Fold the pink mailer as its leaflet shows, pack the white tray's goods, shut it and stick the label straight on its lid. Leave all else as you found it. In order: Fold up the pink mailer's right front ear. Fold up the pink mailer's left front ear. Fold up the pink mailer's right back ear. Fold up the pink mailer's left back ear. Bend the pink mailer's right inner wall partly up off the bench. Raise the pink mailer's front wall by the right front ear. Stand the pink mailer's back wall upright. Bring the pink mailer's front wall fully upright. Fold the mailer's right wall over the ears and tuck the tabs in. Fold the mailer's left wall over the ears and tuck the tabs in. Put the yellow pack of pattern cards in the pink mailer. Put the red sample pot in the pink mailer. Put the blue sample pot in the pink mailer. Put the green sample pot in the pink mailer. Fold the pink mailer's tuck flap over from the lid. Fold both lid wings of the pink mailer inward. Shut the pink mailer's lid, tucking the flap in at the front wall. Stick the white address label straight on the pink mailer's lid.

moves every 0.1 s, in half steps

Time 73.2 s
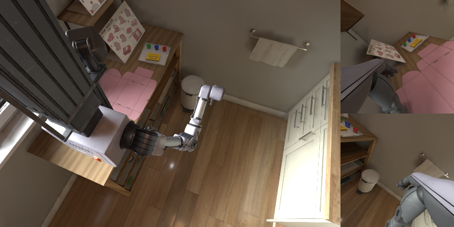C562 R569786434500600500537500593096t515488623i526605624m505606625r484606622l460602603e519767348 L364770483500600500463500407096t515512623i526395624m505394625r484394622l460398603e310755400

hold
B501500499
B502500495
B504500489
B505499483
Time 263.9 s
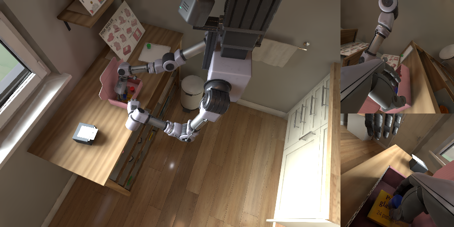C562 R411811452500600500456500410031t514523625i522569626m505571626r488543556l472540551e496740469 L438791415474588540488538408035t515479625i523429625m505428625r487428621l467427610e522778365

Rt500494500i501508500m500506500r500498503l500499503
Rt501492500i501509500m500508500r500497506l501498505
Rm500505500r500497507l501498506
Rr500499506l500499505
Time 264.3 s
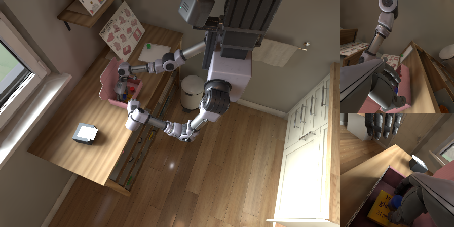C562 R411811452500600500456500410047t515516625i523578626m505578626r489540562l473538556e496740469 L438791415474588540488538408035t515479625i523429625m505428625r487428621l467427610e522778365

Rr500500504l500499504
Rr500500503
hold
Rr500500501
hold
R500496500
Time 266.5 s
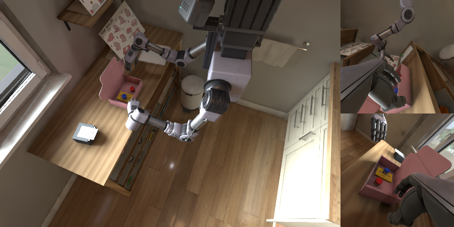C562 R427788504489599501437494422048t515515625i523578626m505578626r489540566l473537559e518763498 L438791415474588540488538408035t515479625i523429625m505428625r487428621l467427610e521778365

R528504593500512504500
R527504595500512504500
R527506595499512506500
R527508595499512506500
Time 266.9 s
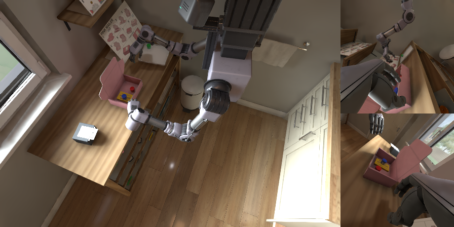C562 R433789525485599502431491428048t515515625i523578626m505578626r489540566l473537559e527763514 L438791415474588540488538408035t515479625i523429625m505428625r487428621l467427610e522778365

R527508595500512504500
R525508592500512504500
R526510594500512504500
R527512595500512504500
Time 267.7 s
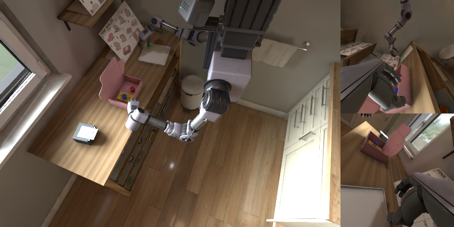C562 R444795566479598505420485442048t515515625i523578626m505578626r489540566l473537559e540753537 L438791416474588540488538408035t515479625i523429625m505428625r487428621l467427610e522778365

R522526579500510504500
R517532566500508504500
R512530548499506502500
R505522527500504500500
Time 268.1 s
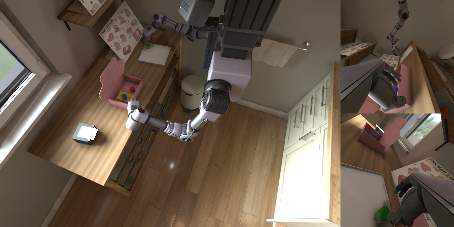C562 R448800580476597505417483446048t515515625i523578626m505578626r489540566l473537559e537747541 L438791415474588540488538408035t515479625i523429625m505428625r487428621l467427610e522778365

R504512511
hold
R500500500
hold
R500502500t500499500i500501500m500501500
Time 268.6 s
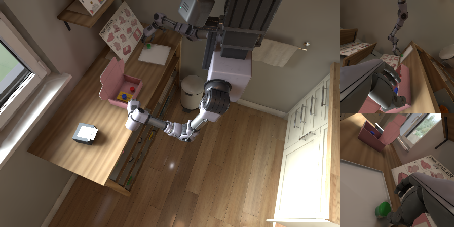C562 R448802583477597506417483447048t515515625i523578626m505578626r489540566l473537559e536747541 L438791416474588540488538408035t515479625i523429625m505428625r487428621l467427610e522778365

R500510500t500498500i500502500m500503500
R503520499
R503532499
R504542502
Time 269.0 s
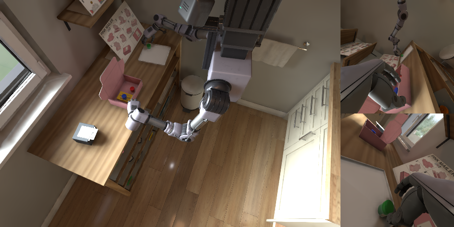C562 R449807582477597505417483447052t515513625i523580626m505581626r489540566l473537559e534747540 L438791416474588540488538408035t515479625i523429625m505428625r487428621l467427610e522778365

R502540501
R501534498
R501522498
R500514500
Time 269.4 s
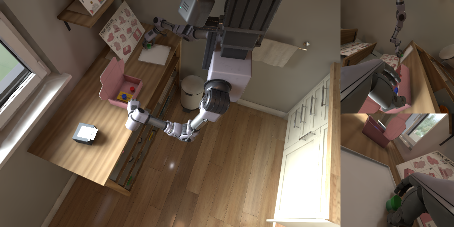C562 R449814582476597505417483447052t515513625i523580626m505581626r489540566l473537559e530745538 L438791415474588539488538408035t515479625i523429625m505428625r487428621l467427610e522778365

R499506502
hold
hold
hold
Rt500504500i500496500m500496500
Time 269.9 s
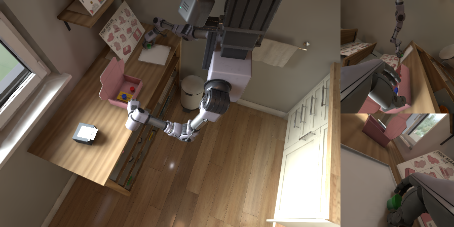C562 R449815582477597506417483447052t515513625i523580626m505581626r489540566l473537559e528744538 L438791416474588540488538408035t515479625i523429625m505428625r487428621l467427610e522778365

Rt500508500i499493500m500492500
Rt500511500i499490500m500490500
Rt500511500i499489500m500489500
Rt500511500i499493500m500489500
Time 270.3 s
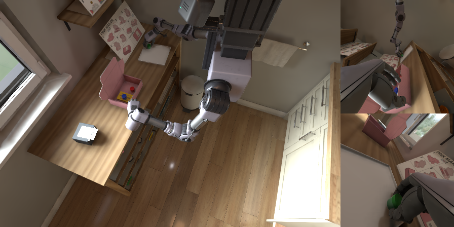C562 R449815582477597506417483447030t515524625i522569626m505570626r489540566l473537559e528744538 L438791416474588540488538408035t515479625i523429625m505428625r487428621l467427610e522778365

Rt500499499i499493499m500497499
Rt501504499i500496499
Rt501510497i500495498m500498498r500500498l500501498
Rt502515497i500495499m500496499r500500497l500500497
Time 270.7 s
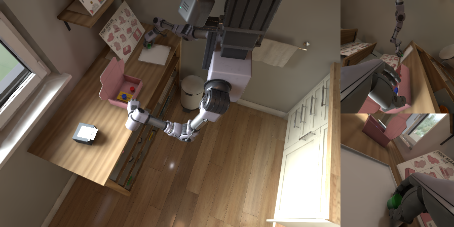C562 R449815582477597506417483447029t515524624i522568625m505568625r489540565l473538558e528744538 L438791416474588540488538408035t515479625i523429625m505428625r487428621l467427610e522778365

Rm500496499r500500497
Ri499493498m500495498r500500497l500500498
Rt501511497r500500497l500500498
Rr500500497l500500498
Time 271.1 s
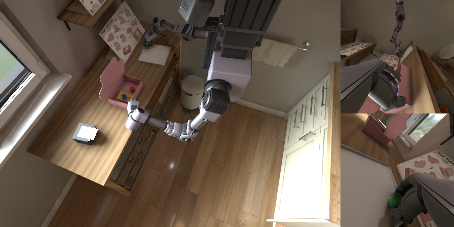C562 R449815582477597506417483447028t515525624i522568625m505568625r489540561l473538555e528744538 L438791415474588540488538408035t515479625i523429625m505428625r487428621l467427610e522778365

hold
Rt501512497m500496499r500501497l500501498
R500496500
R500488500
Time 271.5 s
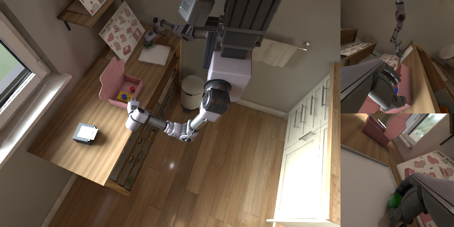C562 R449814582477597506417483447028t515525624i522568625m505568625r488541558l473538553e529744538 L438791415474588540488538408035t515479625i523429625m505428625r487428621l467427610e522778365

R498474495r500501498l500501498
R496456485500498500500
R491444467499496502500
R486440447499494502500r500501499l500501499
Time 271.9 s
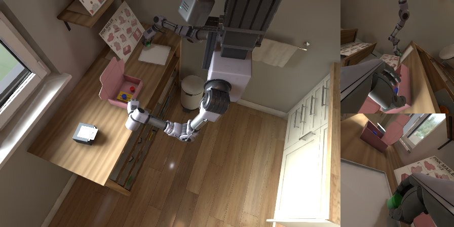C562 R447804577476597505418483446028t515525624i522568625m505568625r488542556l472539551e537749539 L438791416474588540488538408035t515479625i523429625m505428625r487428621l467427610e521778365

R482444427500492500500
R478454416499490502500
R475464413499490502500
R474472407499488502500
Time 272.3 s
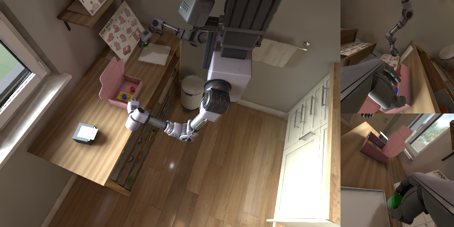C562 R443795559475597504422483440027t515525624i522568625m505568625r488543555l472540551e542755536 L438791416474588539488538408035t515479625i523429625m505428625r487428621l467427610e521778365

R473476405499488502500
R471482404500488500500
R471486404500488500500
R469486403501488503500
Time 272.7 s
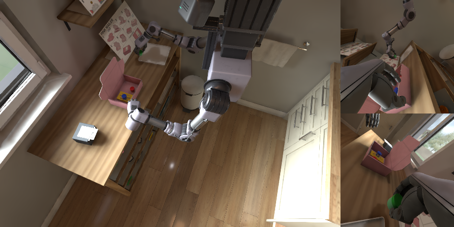C562 R436791538474597502428482433027t515525624i522568625m505568625r488543555l472540551e538762526 L438791415474588539488538408035t515479625i523429625m505428625r487428621l467427610e522778365

R471490404499490502500
R471492404500490500500
R470496406500488500500
R468498405500488500500
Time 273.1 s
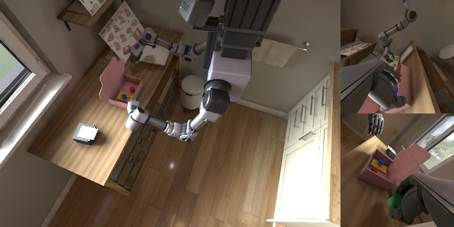C562 R430789517474596500434482427027t515525624i522568625m505568625r488543555l472540551e531766511 L438791415474588539488537408035t515479625i523429625m505428625r487428621l467427610e522778365

R467500407500488500500
R466504404500488500500
R467508407500490500500
R466514408499490497500
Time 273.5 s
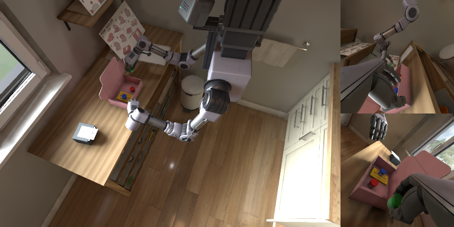C562 R423790498474597498439482423027t515525624i522568625m505568625r488543555l472540551e522767495 L438791416474588539488538408035t515479625i523429625m505428625r487428621l467427610e522778365

R466522410499490497500
R467534417500490500500
R471548426500490500500
R475560441498494499500
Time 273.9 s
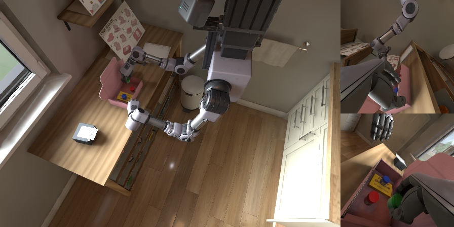C562 R415800478476597495446483418027t515525624i522568625m505568625r488543555l472540551e515763481 L438791415474588539488537408035t515479625i523429625m505428625r487428621l467427610e522778365

R481564460498496499500
R490560480
R497550492
R499536497
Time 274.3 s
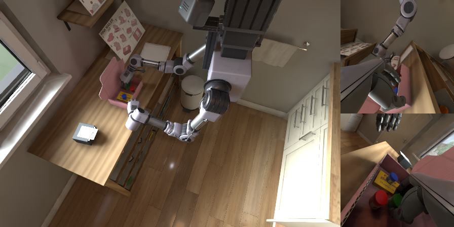C562 R414812474476597495447482417027t515525624i522568625m505568625r488543555l472540551e513762479 L438791416474588539488538408035t515479625i523429625m505428625r487428621l467427610e522778365

R500524500
R499516502
hold
hold
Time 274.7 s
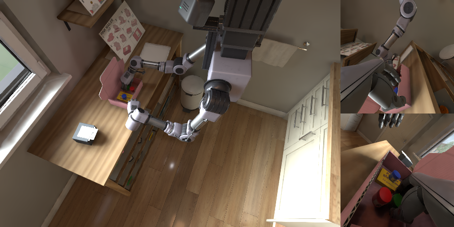C562 R413815474476597495447482417027t515525624i522568625m505568625r488543555l472540551e513761479 L438791416474588540488538408035t515479625i523429625m505428625r487428621l467427610e522778365

R500500500
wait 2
Rt501506499i500496499m500498499
Rt499500500i500499500m500499500
Rt500499500i500501500m500501500
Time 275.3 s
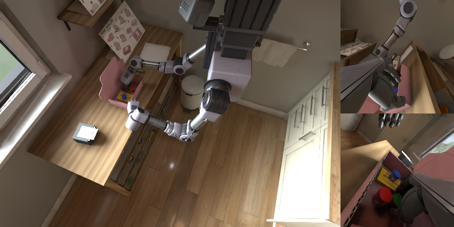C562 R413815474476597495447482417029t515524624i522568625m505568625r488543555l472540551e513761479 L438791415474588540488538408035t515479625i523429625m505428625r487428621l467427610e522778365

hold
Rt501500500i500501500m500502500
Rt500499500i500501500
Rt500495500i501506500m500505500r500500501
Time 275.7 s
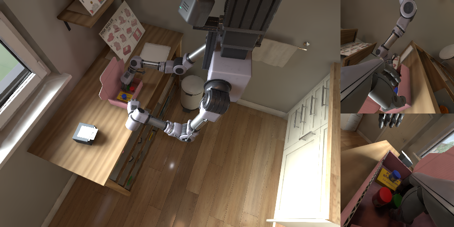C562 R413815474476597495447482417032t515523624i523570625m505570625r488543555l472540551e513761479 L438791415474588540488538408035t515479625i523429625m505428625r487428621l467427610e522778365

Rt500494500i501507500m500507500r500498505l500499504
Rr500499505
Rr500499505l500499504
Rr500499505l500499505
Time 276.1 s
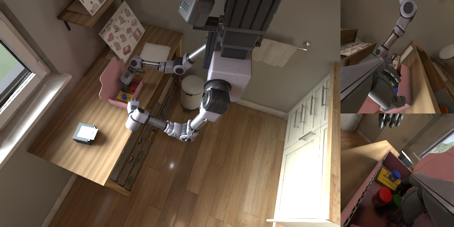C562 R413815474476597495447482417044t515517624i523576625m505577625r489541561l473539555e513761479 L438791416474588540488538408035t515479625i523429625m505428625r487428621l467427610e522778365

Rr500499505
Rl500499503
Rr500500502
Rl500500501
Rl500500501
R500494500
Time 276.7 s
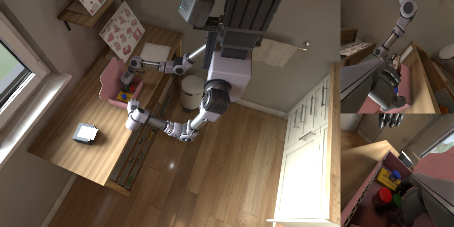C562 R413815474476597495447482417045t515517624i523577625m505577625r489540566l473538559e513761479 L438791416474588540488538408035t515479625i523429625m505428625r487428621l467427610e522778365

R500486500
R500474500
R500460500
R500444500
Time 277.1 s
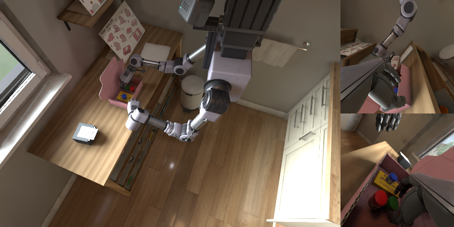C562 R413809474476597495447482417045t515517624i523577625m505577625r489540566l473538560e513762479 L438791416474588540488538408035t515479625i523429625m505428625r487428621l467427610e522778365

R500430500
R500424500
R498424499
R498438499
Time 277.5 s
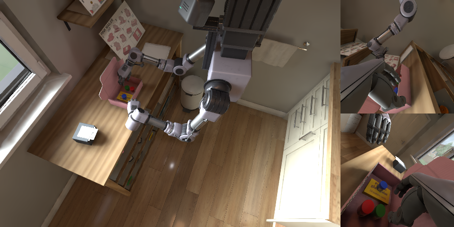C562 R413793474476597495447482417045t515517624i523577625m505577625r489540566l473538560e512761478 L438791416474588540488538408035t515479625i523429625m505428625r487428621l467427610e522778365

R500458500
R502478501
hold
hold
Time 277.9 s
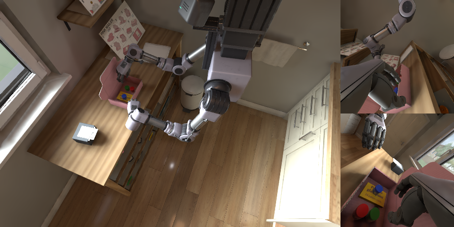C562 R414787474476597495447482417045t515517624i523577625m505577625r489540566l473538560e511760477 L438791415474588540488538408035t515479625i523429625m505428625r487428621l467427610e522778365

hold
R507490503498502499500 L504500497
R516478508493504497500 L510502494
R530464517486506491500 L519504487
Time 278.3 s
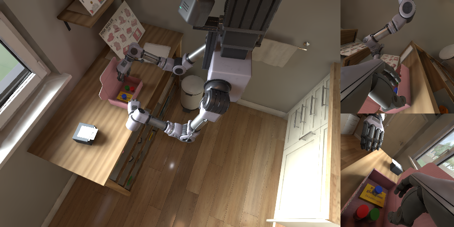C562 R415785475477597493445481419045t515517624i523577625m505577625r489540566l473538560e512761478 L439791415474588540488538408035t515479625i523429625m505428625r487428621l467427610e522778365

R542448524481510489500 L524504483498502499500
R551434529479514488500 L530506479
R557430530476514486500 L533506478
R559430530474514485500 L534508476497500501500
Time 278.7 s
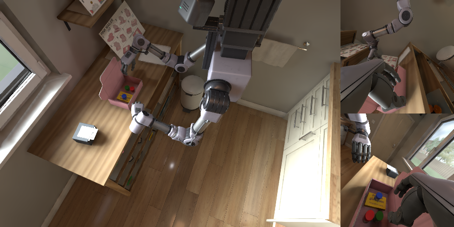C562 R426771480484597480436474428045t515517624i523577625m505577625r489540566l473538560e517764487 L446792410474589539487537408035t515479625i523429625m505428625r487428621l467427610e528779358

R559430530474516485500 L533508478497502501500
R557430530474516485500 L531506477498502499500
R557428530474514485500 L532506475498502499500
R554432530476512486500 L531506477
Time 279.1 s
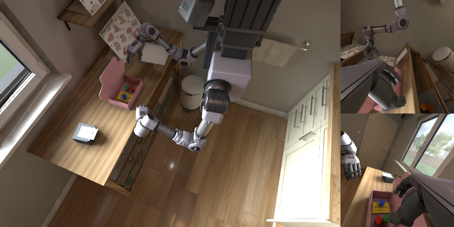C562 R439755486491592463425469442045t515517624i523577625m505577625r489540566l473538560e524766503 L453794405475589538486535407035t515479625i523429625m505428625r487428621l467427610e535779350

R547442527479512488500 L527506482498500499500
R535456519484510492500 L520504485
R523474511489504495500 L513504491
R509488504495502497500
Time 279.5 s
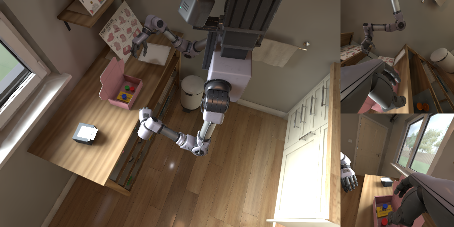C562 R447746490494588453419468450045t515517624i523577625m505577625r489540566l473538560e531763517 L457795402475590537486534407035t515479625i523429625m505428625r487428621l467427610e539778345

hold
R500500500498500499500
hold
hold
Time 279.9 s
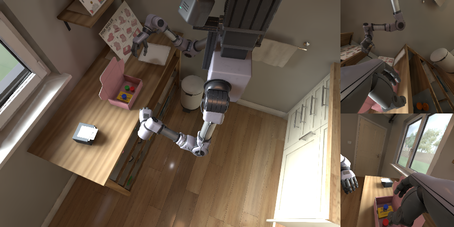C562 R448745490494588452419468451045t515517624i523577625m505577625r489540566l473538560e531763518 L457795402475590537486534407035t515479625i523429625m505428625r487428621l467427610e539778344

hold
hold
L500498500
hold
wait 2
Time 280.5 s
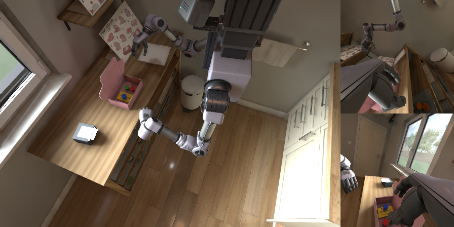C562 R448745490494588452419468451045t515517624i523577625m505577625r489540566l473538560e531763518 L457794402475590537486534407035t515479625i523429625m505428625r487428621l467427610e539778344

B504501498
B513503494
B526505488
B539507482
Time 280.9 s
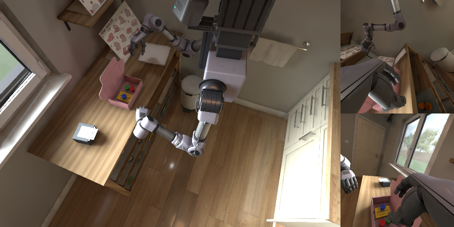C562 R444745492493587452418468453045t515517624i523577625m505577625r489540566l473538560e527763518 L452795404476590537485534407035t515479625i523429625m505428625r487428621l467427610e532778345

B549509477
B556510474
B560510473
B559510473
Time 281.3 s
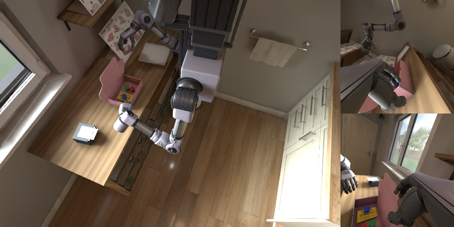C562 R422745503489587453414467460045t515517624i523577625m505577625r489540566l473538560e511763522 L423794415479590539477534409035t515479625i523429625m505428625r487428621l467427610e502778348

L502500501500502500500 B555510474
B549509477
B540507482
B527504487
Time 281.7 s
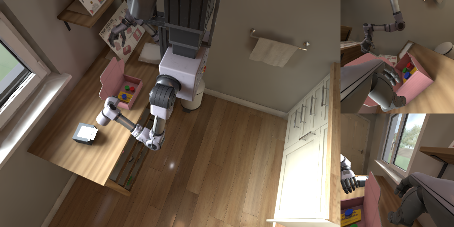C562 R407745513486587454412467466045t515517624i523577625m505577625r489540566l473538560e496763526 L402794425482589541470534411035t515479625i523429625m505428625r487428621l467427610e475778354

B513502494
hold
hold
hold
